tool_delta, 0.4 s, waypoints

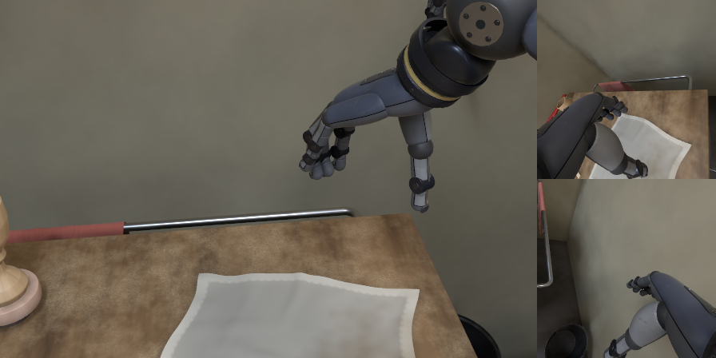R 281 310 876, 0 100 0, -76 0 65, 96, tips 15 -12 123, 21 106 124, 4 106 125, -13 107 122, -28 104 102. L 94 332 511, 0 100 0, 71 0 -70, 87, tips 15 4 124, 21 -97 125, 4 -99 125, -13 -99 122, -28 -99 105. Camera 1302, -2 54 84, 100 3 0

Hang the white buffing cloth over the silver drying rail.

R500500500 L490483504500500530464t500479500i500519500m500519500r500519500l501518504
